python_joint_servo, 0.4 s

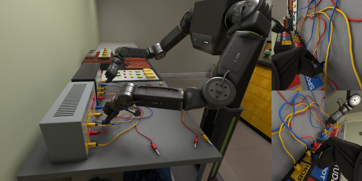R joints 34 25 -34 82 54 -59 -82, 610 -140 108, 58 -12 -81, 0 99 -15, 3, tips 13 28 104, 13 50 105, 6 38 53, -8 35 48, -18 34 44. L joints 30 28 -36 74 59 -50 -90, 602 184 45, 58 16 -80, -1 98 18, 2, tips 15 -29 104, 13 -51 106, 6 -38 52, -9 -36 47, -18 -35 43. Torso joints 878. Base. Camera 542 731 460, -11 -89 -44, -99 11 2
right.servo_j([0.585, 0.444, -0.594, 1.429, 0.946, -1.028, -1.427])
right.gripper.move(0.003)
right.move_thumb(0.013, 0.028, 0.104)
right.move_index(0.013, 0.050, 0.105)
right.move_middle(0.006, 0.038, 0.053)
right.move_ring(-0.008, 0.035, 0.048)
right.move_little(-0.018, 0.034, 0.044)
left.servo_j([0.529, 0.494, -0.632, 1.292, 1.029, -0.866, -1.579])
left.gripper.move(0.002)
left.move_thumb(0.015, -0.029, 0.104)
left.move_index(0.013, -0.051, 0.106)
left.move_middle(0.006, -0.038, 0.052)
left.move_ring(-0.009, -0.036, 0.047)
left.move_little(-0.018, -0.035, 0.043)
torso.move(0.878)
base.move(0.000, 0.000, 0.000)

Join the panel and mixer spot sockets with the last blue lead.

right.servo_j([0.600, 0.430, -0.596, 1.405, 0.934, -1.031, -1.410])
right.gripper.move(0.000)
right.move_thumb(0.014, 0.043, 0.098)
right.move_index(0.016, 0.035, 0.099)
right.move_middle(0.006, 0.037, 0.053)
left.servo_j([0.618, 0.461, -0.650, 1.179, 1.099, -0.989, -1.607])
left.gripper.move(0.000)
left.move_thumb(0.016, -0.044, 0.098)
left.move_index(0.016, -0.034, 0.099)
left.move_ring(-0.009, -0.035, 0.047)
